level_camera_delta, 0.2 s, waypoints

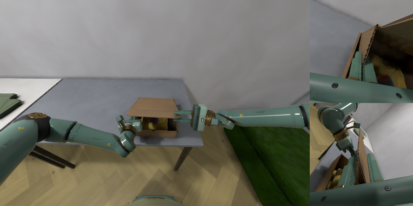R 97 374 290, -99 5 12, 2 -87 49, 24. L -121 478 378, 1 26 97, 99 -16 3, 3. Base. Head 0 45. Camera 620, 0 71 71, 100 0 0

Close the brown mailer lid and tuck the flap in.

R500500500500500500499 L500500500500499500502 B500500500 E500500
